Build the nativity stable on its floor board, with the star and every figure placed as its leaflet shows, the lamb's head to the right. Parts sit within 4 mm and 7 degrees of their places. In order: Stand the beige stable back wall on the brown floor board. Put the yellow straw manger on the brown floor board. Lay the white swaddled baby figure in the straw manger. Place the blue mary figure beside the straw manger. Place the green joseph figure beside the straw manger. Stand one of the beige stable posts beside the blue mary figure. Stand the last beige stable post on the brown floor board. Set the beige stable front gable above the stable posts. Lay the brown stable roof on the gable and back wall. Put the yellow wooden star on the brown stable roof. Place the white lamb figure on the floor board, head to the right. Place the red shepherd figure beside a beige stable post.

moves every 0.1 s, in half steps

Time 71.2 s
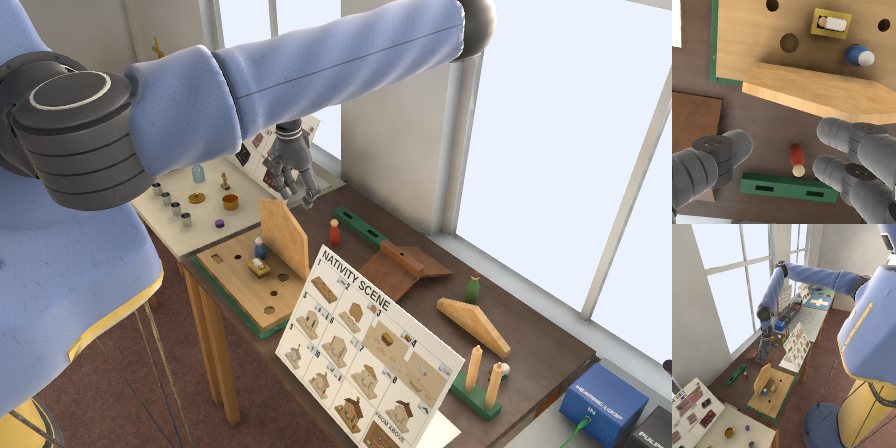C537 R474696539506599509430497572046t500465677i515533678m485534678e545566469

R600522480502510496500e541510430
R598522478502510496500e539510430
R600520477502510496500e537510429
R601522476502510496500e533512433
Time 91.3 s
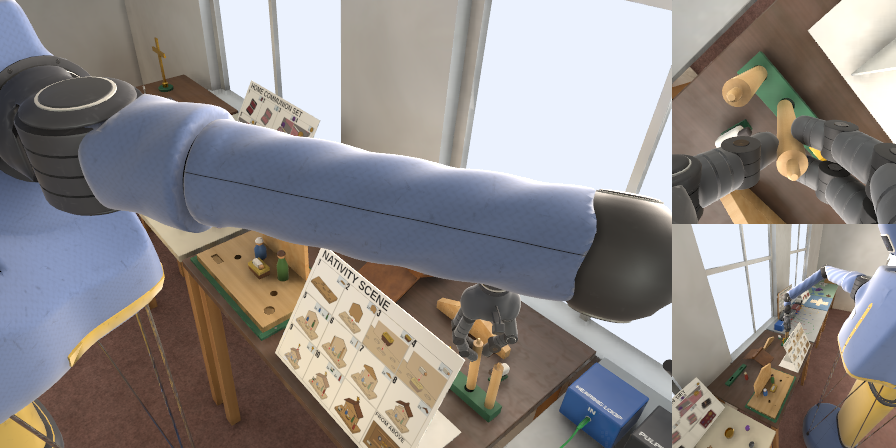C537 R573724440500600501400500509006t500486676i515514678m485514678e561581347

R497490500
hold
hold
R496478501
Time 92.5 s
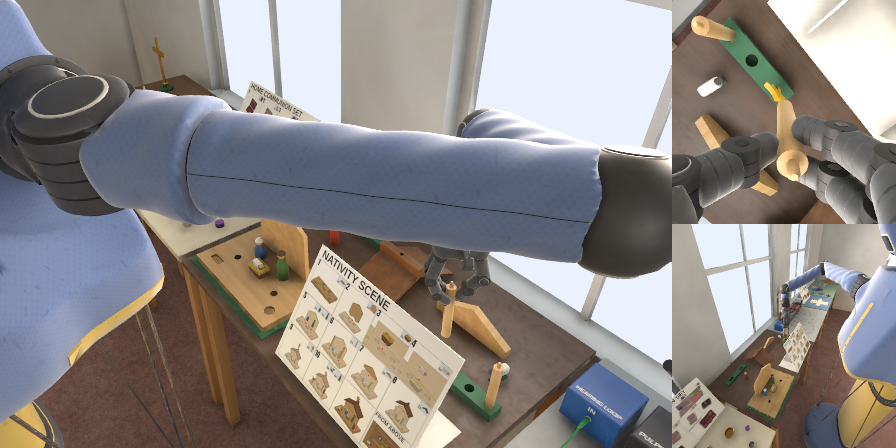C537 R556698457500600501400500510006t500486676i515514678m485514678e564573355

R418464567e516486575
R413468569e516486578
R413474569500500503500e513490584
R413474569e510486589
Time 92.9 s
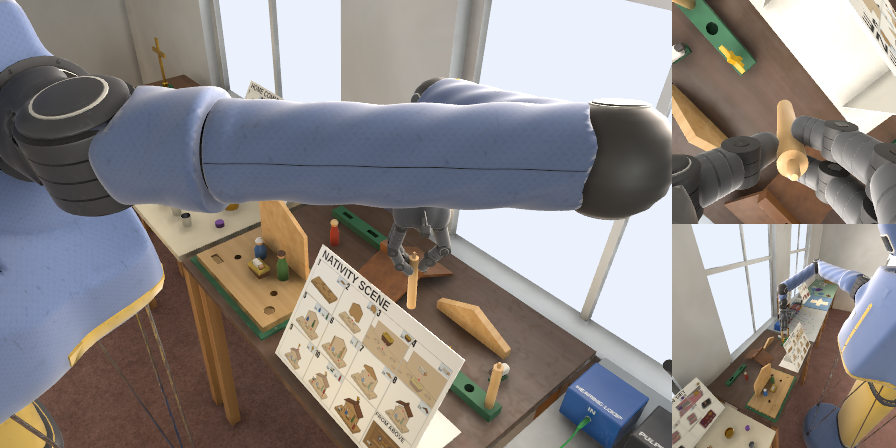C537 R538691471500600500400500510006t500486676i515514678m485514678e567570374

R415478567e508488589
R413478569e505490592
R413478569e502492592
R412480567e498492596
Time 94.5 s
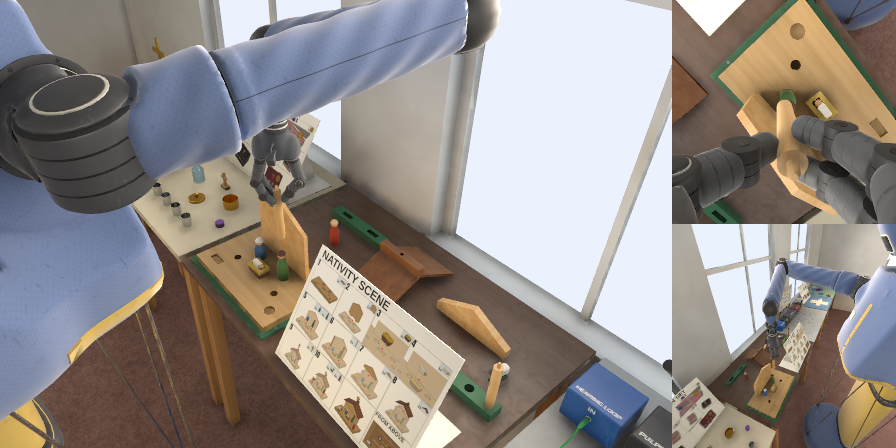C537 R464688527499600500401499511006t500486676i515514678m485514678e544563470

R412528559e446530582
R414534557e444536578
R416542557e443540574
R421556553e445552566
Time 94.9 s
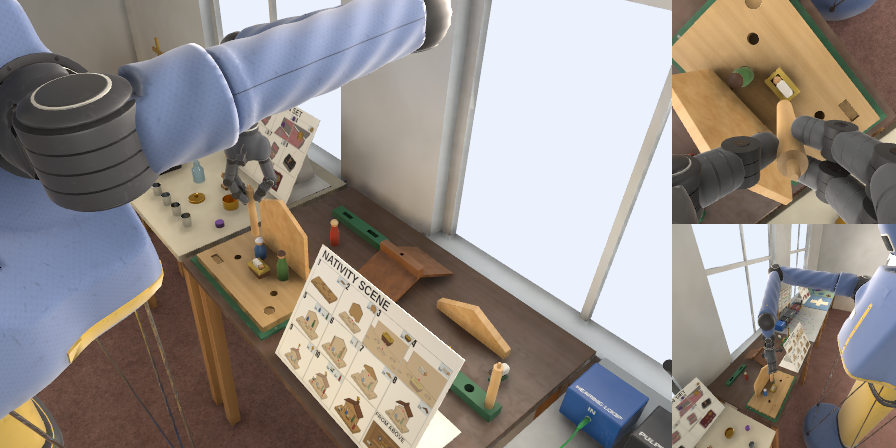C537 R443697541498600500401498511006t500486676i515514678m485514678e530570489

R431564549
R442574541
R455576531e462558533
R471570522504500502500e473552521
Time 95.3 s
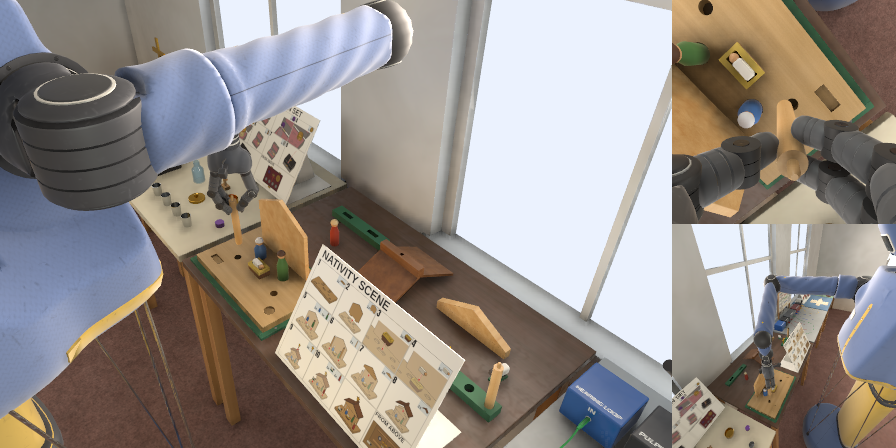C537 R430712550498600500401498511006t500486676i515514678m485514678e517583500

R483558511
R493540504
R494532500
R499512501
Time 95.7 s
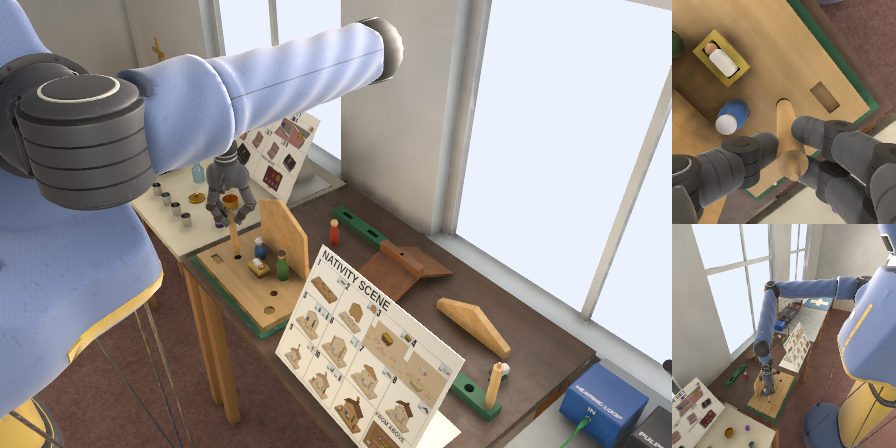C537 R427722552497600501401497511006t500486676i515514678m485514678e515590502

hold
hold
hold
R499504499
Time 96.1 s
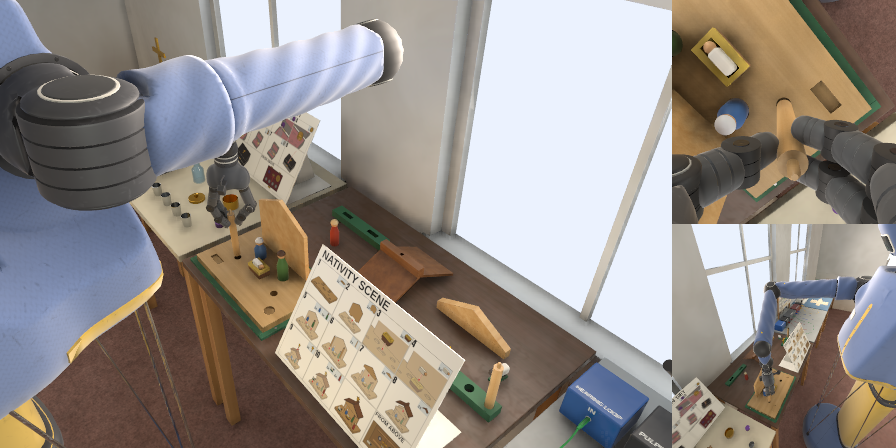C537 R428723552497600501401497511006t500486676i515514678m485514678e515591502

R500510500
R500512500
R499510501
R497510500
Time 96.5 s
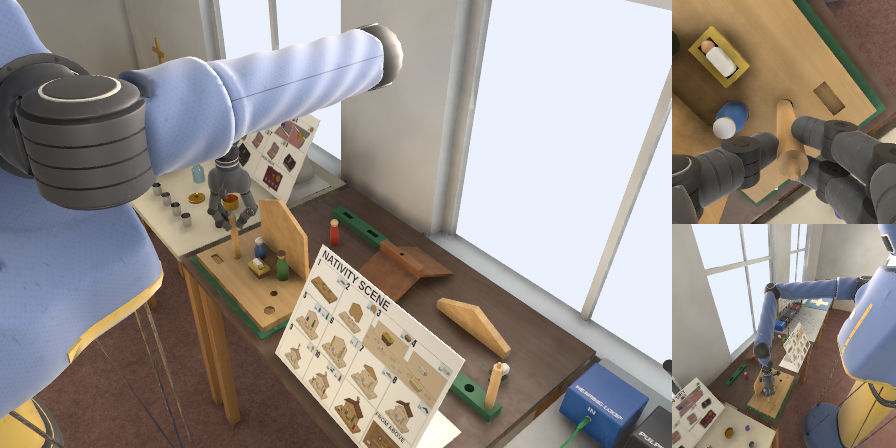C537 R428726552497600501401497511006t500486676i515514678m485514678e515592502

R497508500
R497504500
hold
hold
R496506498
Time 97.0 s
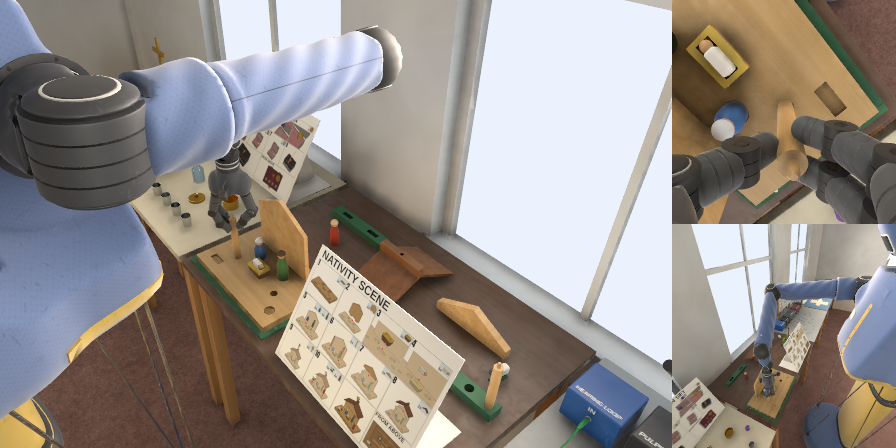C537 R428727552497600501401497511006t500486676i515514678m485514678e515594502

R497514500
R497516500
R497510500
hold
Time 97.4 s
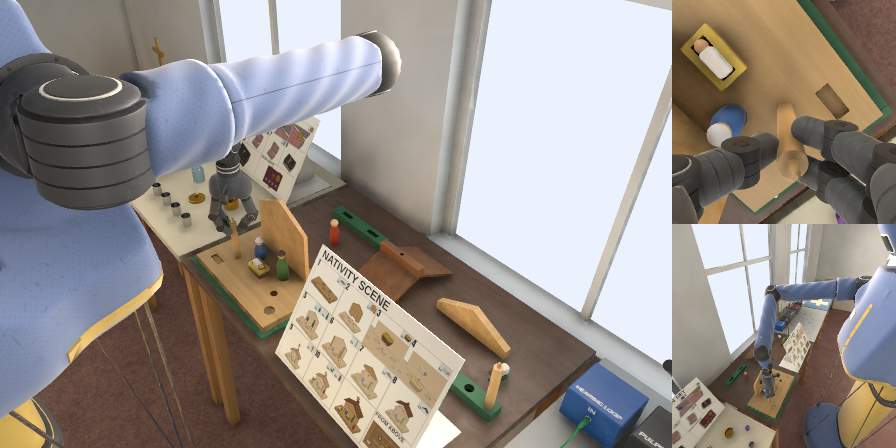C537 R428730552497600501401497511006t500486676i515514678m485514678e514596502

R499502499
hold
R497502500500500500500
Rt500510496
R499500499t500509497
Rt500506498i500493498m500494498
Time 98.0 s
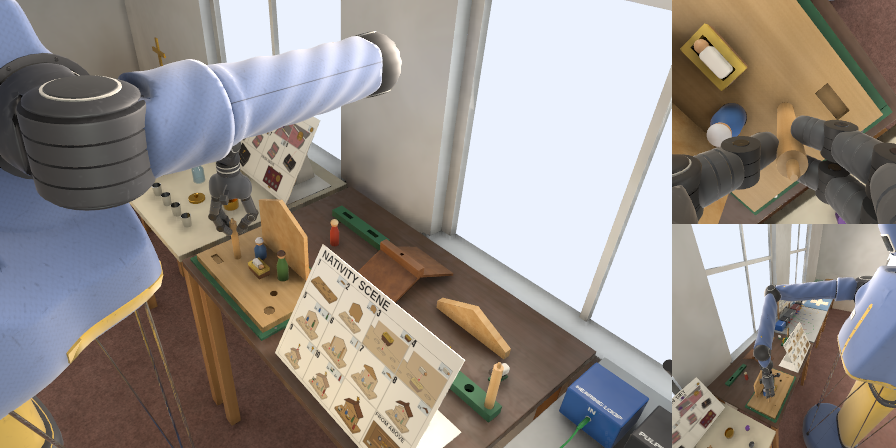C537 R428730552497600501401497511006t500485676i515514678m485514678e514596501

R497500500t500502499i500498499m500498499
Rt500499500i500501500m500501500
Rt500498500i500502500m500502500
Rt500497500i500503500m500504500
Rt500496500i500505500m500505500
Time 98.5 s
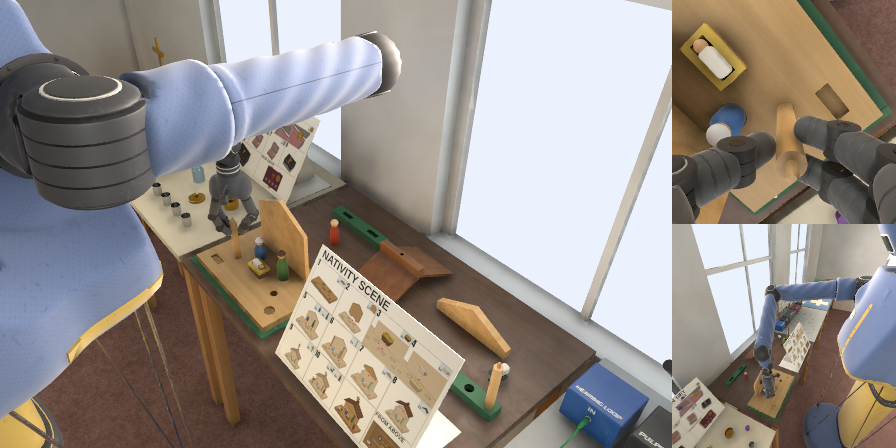C537 R428730552497600501401497511012t500482676i515517678m485517678e514596501

Rt500490500i500510500m500510500
Rt500492500
Ri500505500m500506500
hold
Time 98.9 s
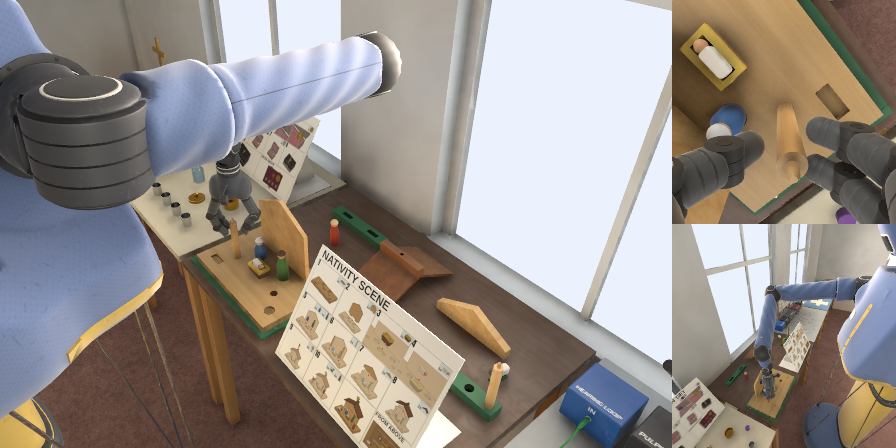C537 R428730552497600501401497511029t500474676i515525678m485525678e514596501

hold
hold
R499478499e501484501
R497458497e507472499
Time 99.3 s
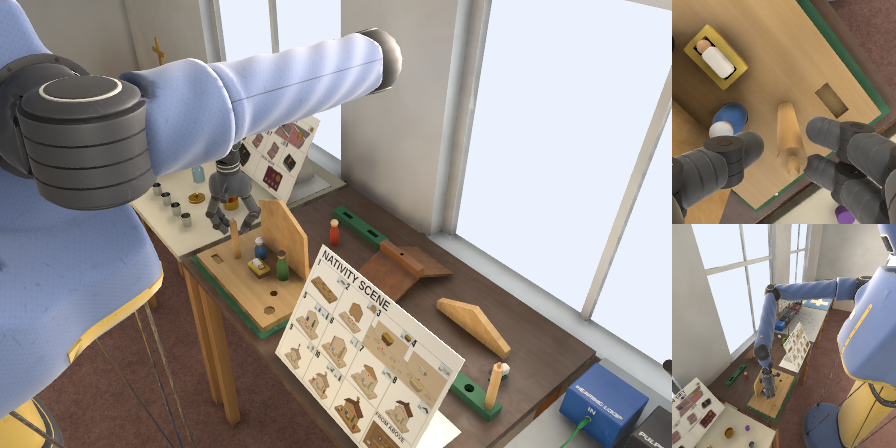C537 R428727552497600502401497511030t500474676i515525678m485526678e514594502

R496438496e509462497
R499426493e511454495
R509430486e519456488
R520444478e529464478
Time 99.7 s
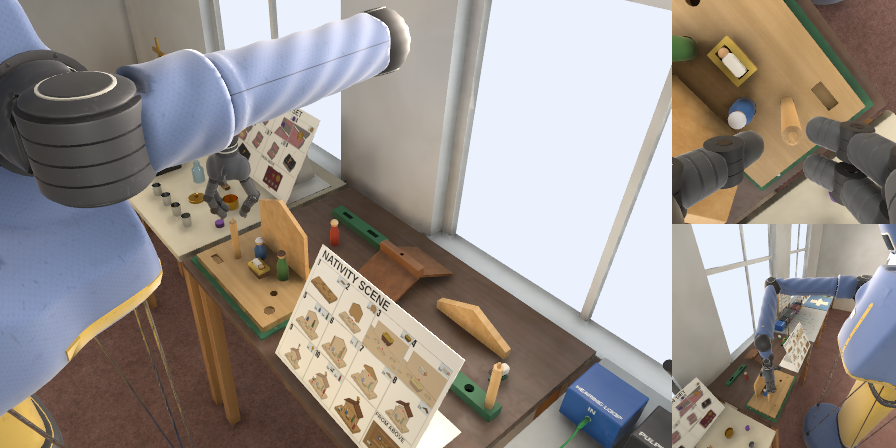C537 R430713550497600502401497511030t500474676i515525678m485526678e518585500

R540454467499496501500e543462464
R562456455497494500500e558464448
R573458447499492499500
R579462444500492500500t500499500i500501500
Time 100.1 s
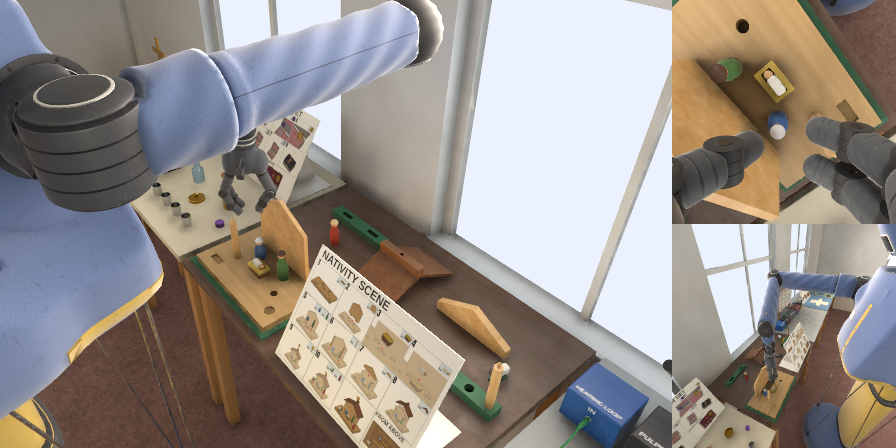C537 R442705542497600502400497507030t500474676i515525678m485526678e530576489

R579466441497492500500e564468422
R579464444499492499500e559462422
R579466444499492499500e559464417
R582466444499492499500
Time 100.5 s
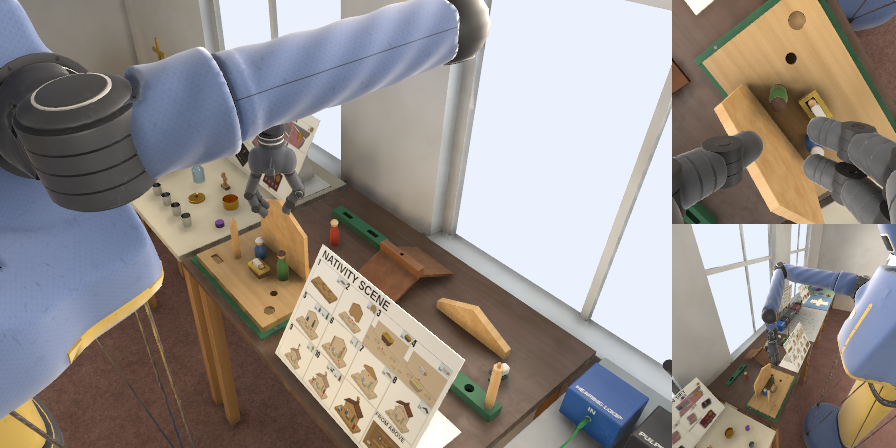C537 R463697528497600502400497500031t500473676i515526678m485526678e544568471

R582470441497490500500
R582470441497490500500
R582472441499492499500e543474403
R581474440499492499500t500499500m500501500e541474398
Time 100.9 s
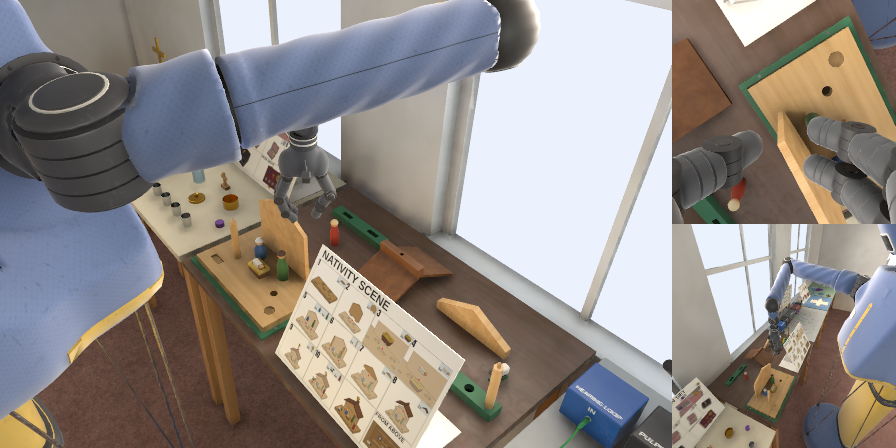C537 R480692517497600501400497494031t500473676i515526678m485526678e555563449

R579476438499492499500e537482396
R581480437499492499500e535488389
R581482437499492499500e531490388
R579486436499492499500e524494392
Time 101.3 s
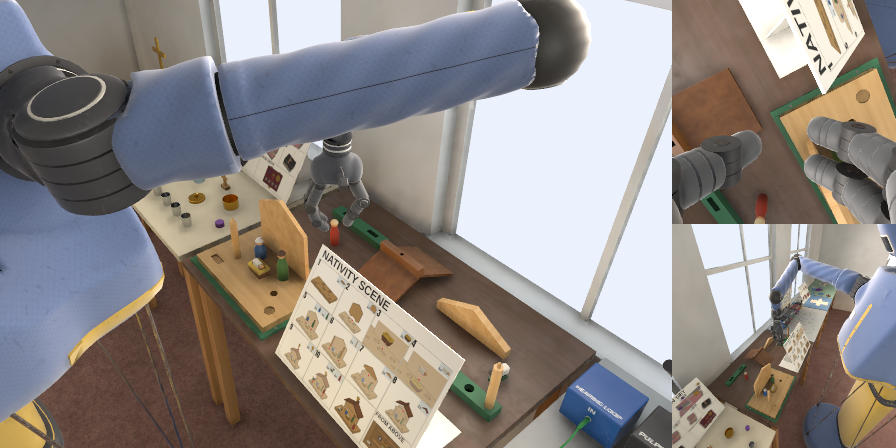C537 R500687501498600501401498486032t500472676i515526678m485527678e563559426

R579486436499492499500e521496389
R578490434499490499500t500499500i500501500e517502387
R578494431500490497500e511504387
R578496431500492497500e507506388
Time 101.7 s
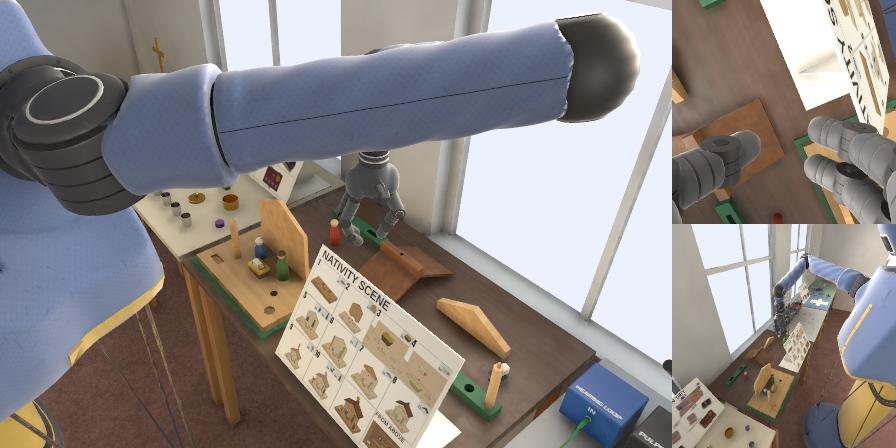C537 R519686487498600501402498479033t500471676i515527678m485527678e567559401

R575500428499492499500e503510390
R575502428499492499500e499516391
R575506428499492499500e494518395
R574510427500492497500i500501500m500501500e490518399
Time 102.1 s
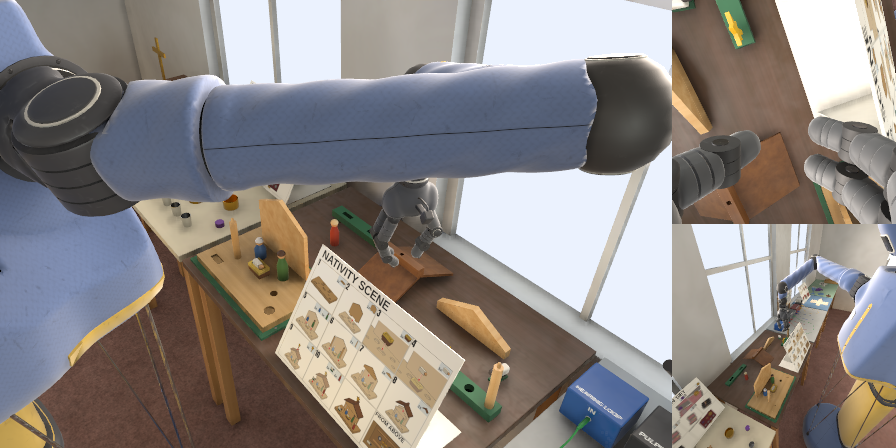C537 R536688471498600500404498473033t500471676i515527678m485527678e567561377

R571512427500492497500
R571512427500492497500
R573514425499492499500
R574514427499492499500t500499500m500501500e479520420
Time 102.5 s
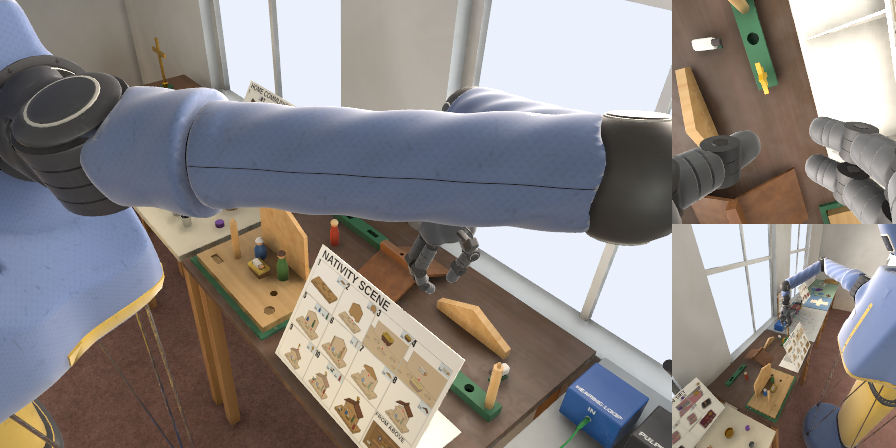C537 R553691455498600500406498467034t500471676i515528678m485528678e563566356

R573518428500492497500e478518427
R571520430500492497500
R571524430500492497500
R568532432499492496500
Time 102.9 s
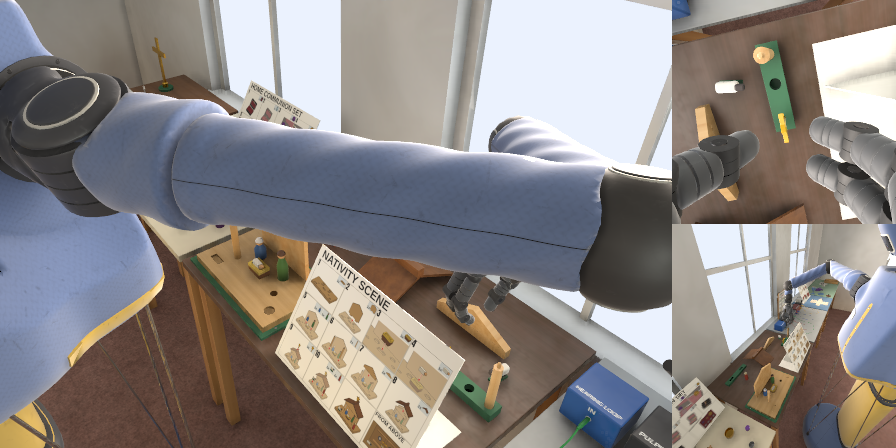C537 R570697439499600500408499461036t500470676i515528678m485528678e558571340

R561542442499494496500
R552552456
R536556471e500510503
R520552484
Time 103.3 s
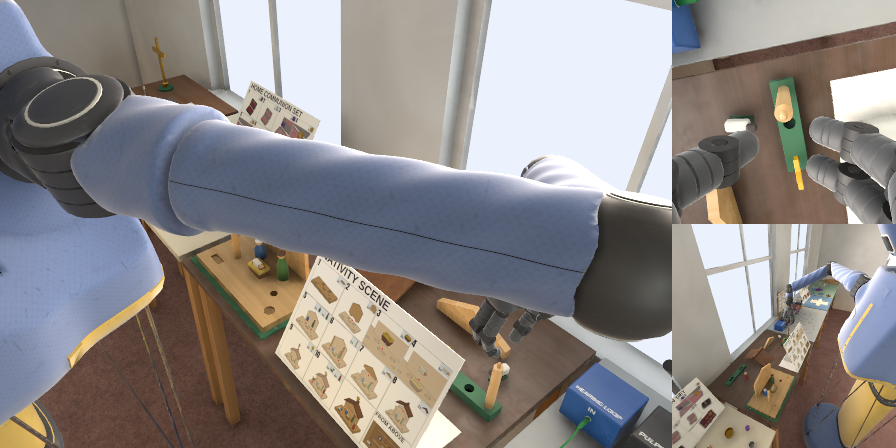C537 R580709431499600499409499459036t500470676i515528678m485528678e557574336

R507538493
R500526494
R497512497
hold
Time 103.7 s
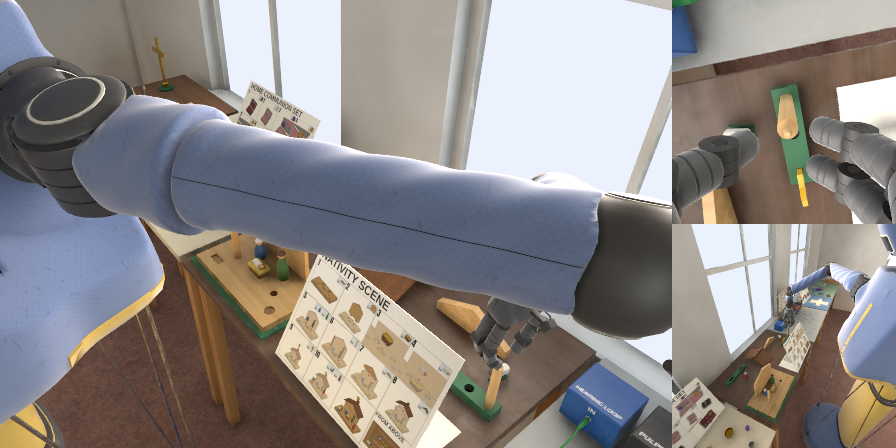C537 R581714430500600500409500459036t500470676i515528678m485528678e557576337

hold
hold
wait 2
R496496501
hold
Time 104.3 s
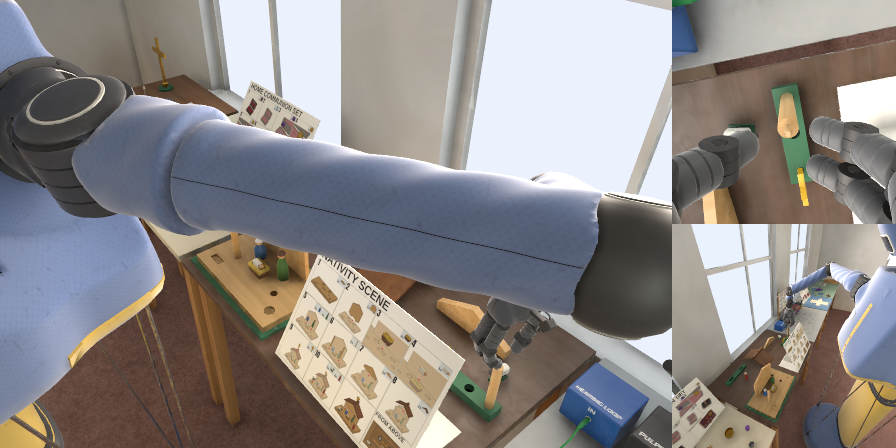C537 R581714430500600500409500459036t500470676i515528678m485528678e557576337

hold
R497496500
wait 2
R497512500e503514503
R497528500
R496542498
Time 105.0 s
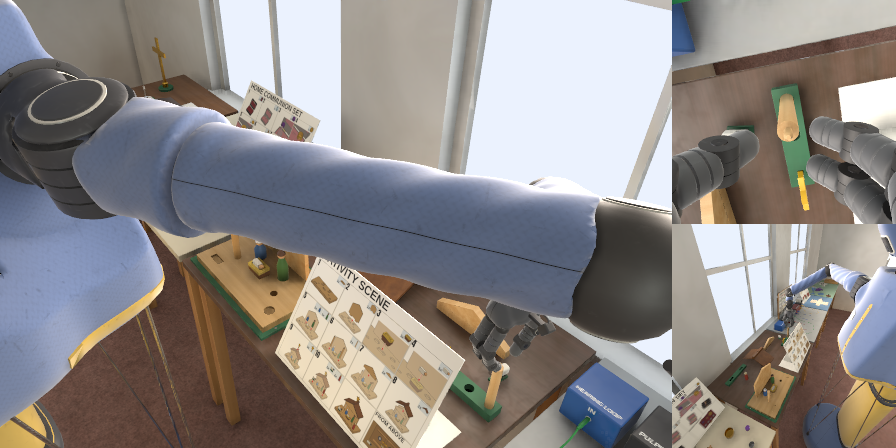C537 R581716430500600500409500459036t500470676i515528678m485528678e558578338

R497548500
R497544500
R497534500
R496524498
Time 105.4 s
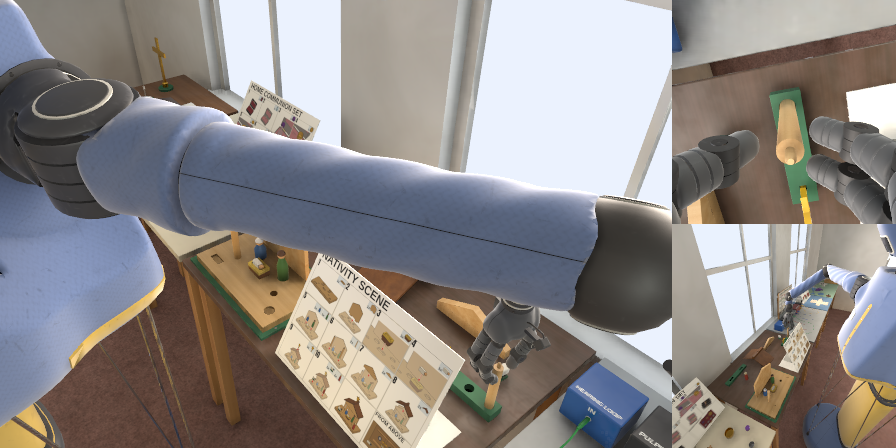C537 R581728430500600499409500459036t500470676i515528678m485528678e560580343

R496516498e496528496
R497508500
hold
hold
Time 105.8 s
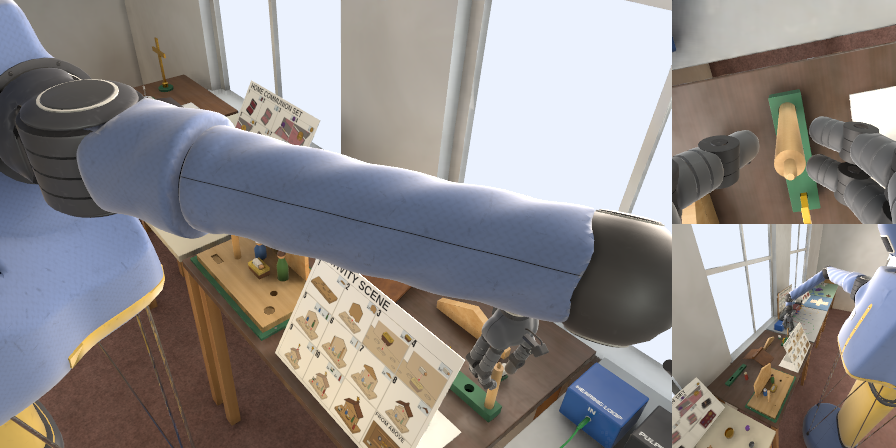C537 R581730430500600500409500459036t500470676i515528678m485528678e559583342

Rt500504500i500496500m500496500
Rt500505500i500495500
Rm500496500
Rt500505500i500495500m500496500
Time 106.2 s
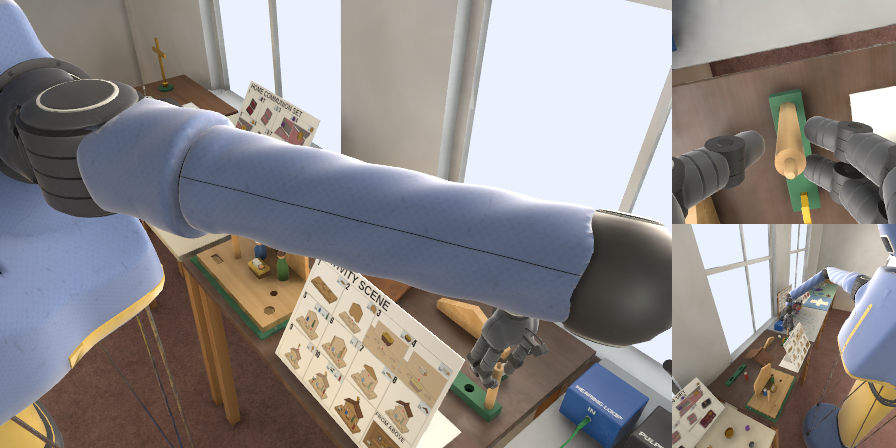C537 R581730430500600500409500459028t500474676i515524678m485525678e559583342

Rt500505500i500495500m500496500
Ri500495500m500496500
Rt500504500i500495500m500496500
Rt500504500i500495500m500496500
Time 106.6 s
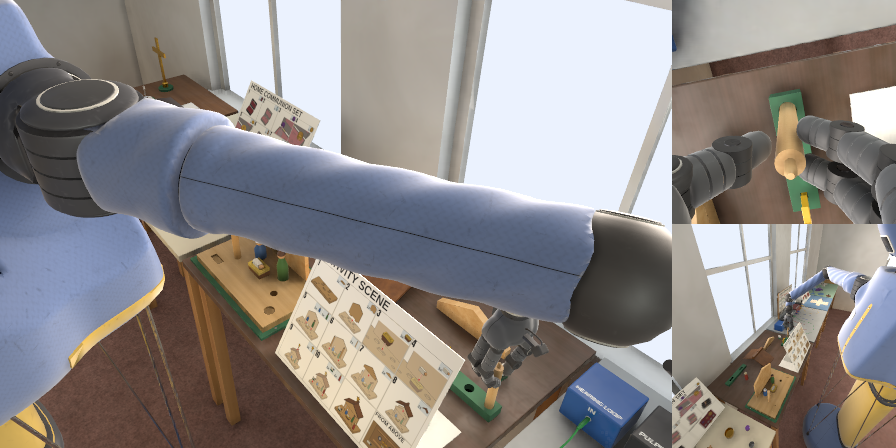C537 R581730430500600500409500459017t500480676i515518678m485520678e559583342

Rt500504500i500495500m500496500
Rt500504500i500495500m500496500
Rt500504500i500495500m500496500
Rt500499500i500500499m500495500
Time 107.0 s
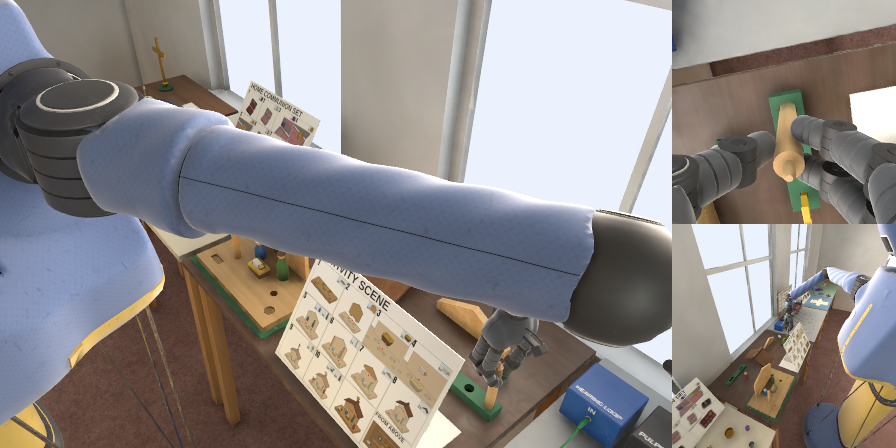C537 R581730430500600500409500459010t500483677i515514678m485517678e559583342

Rt500503499i500498499m500498499
Rt500508497i500494498m500495498
Rt500511496i500493498
Rm500494498
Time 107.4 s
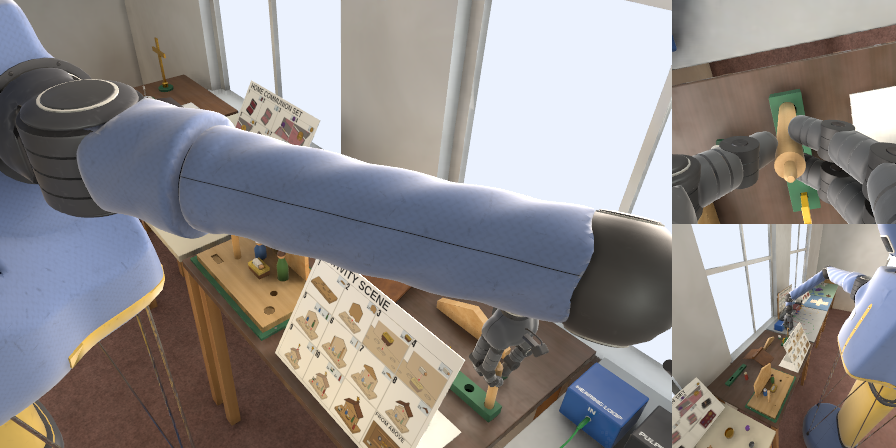C537 R581730430500600500409500459007t500485676i515512678m485516678e559583342

R497494500t500509496i500494497m500492497
R497486500i500494498
R496478498
R496472498
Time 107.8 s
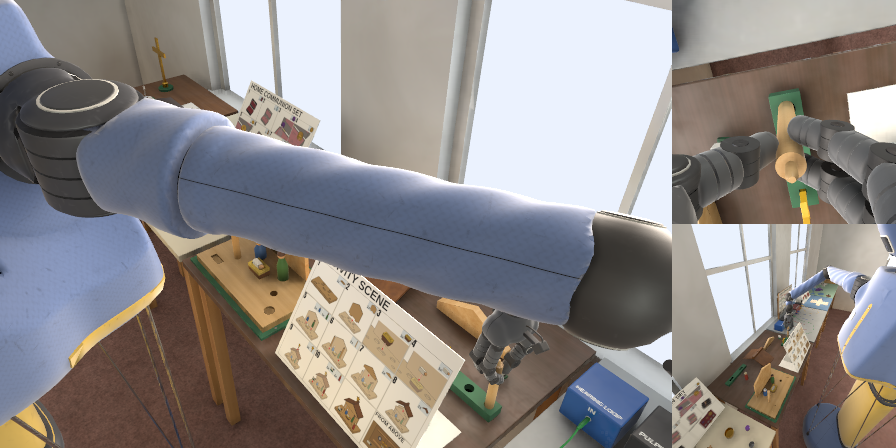C537 R581728430500600500409500459007t500485676i515512678m485516678e559583341

R497470500
R499474501
R499482501
R496490501
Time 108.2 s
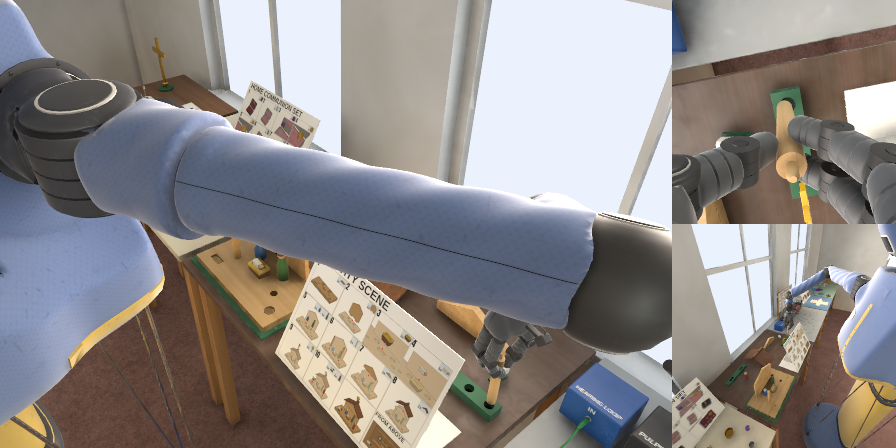C537 R581724430500600500409500459006t500485676i515512678m485516678e558582339

hold
R497496500
hold
R497494500
R494478500
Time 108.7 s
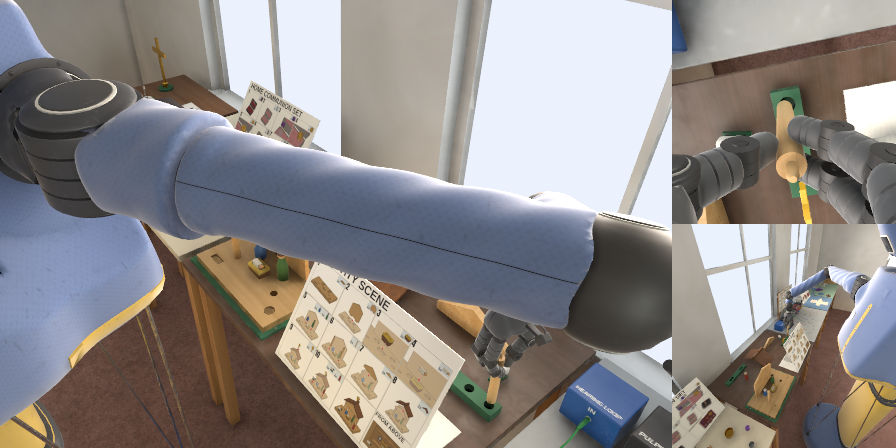C537 R581723430500600500409500459006t500485676i515512678m485516678e558582339

R491460503
R483440514
R471428525t500509497i500494498m500491497
R455432540
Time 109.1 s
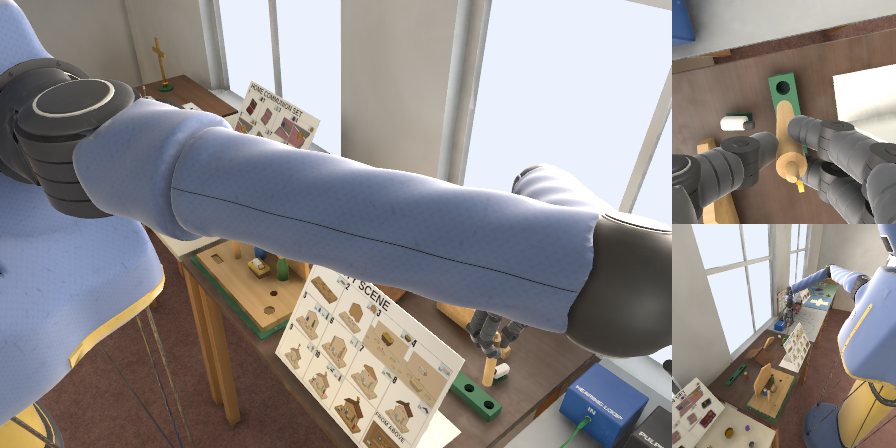C537 R577710434501600500409501459006t500485676i515512678m485516678e557580336

R443442554t500510496i500493497m500490496e515484530
R435454565500500503500t500512495i500492497m500489496e519484546
R432460570i500491497
R429466573t500510495i500493497m500490496
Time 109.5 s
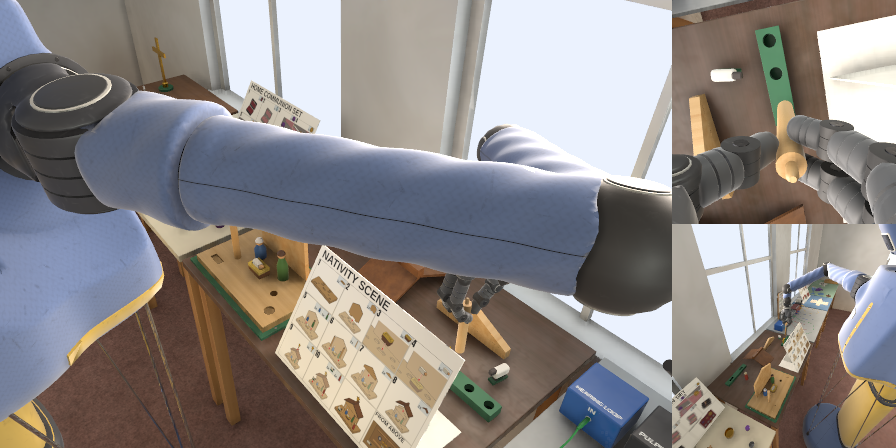C537 R563701448500600500409500459006t500485676i515511678m485516678e560577345

R426468573t500509497i500495498m500491497
R426470573500498503500t500508497m500492497
R427470575e519478581
R427470575500500503500
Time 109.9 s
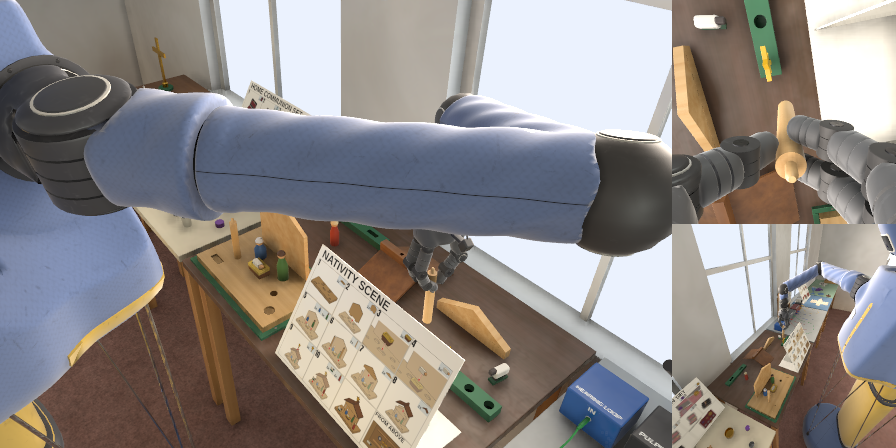C537 R548695464499600501409500459006t500485676i515511678m485516678e565574361

R427470575t500509496m500491496
R427474575500500503500t500510496i500494498
R425476574e509486594
R423476573500500503500t500508497i500495498m500492497e506484591
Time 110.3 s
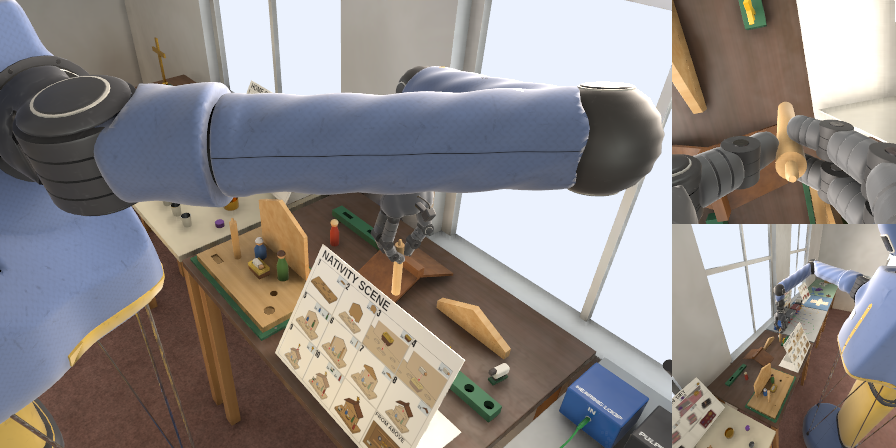C537 R532690481498600500409498459006t500485676i515511678m485516678e568570382

R423478573500500503500e503492591
R422482572e498478599
R416486569e493462603
R415490564t500509496m500491497e489474599
